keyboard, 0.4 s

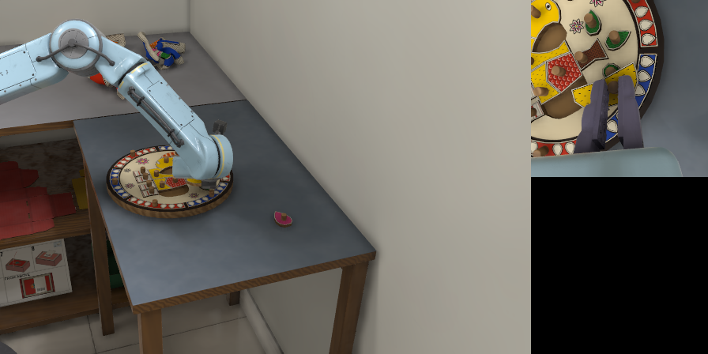R -80 759 1219, -4 67 75, 100 0 5, 11. Base. Camera 831, 3 53 85, 100 -6 0

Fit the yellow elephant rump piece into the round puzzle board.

> a51 f15 s3 q9 x10
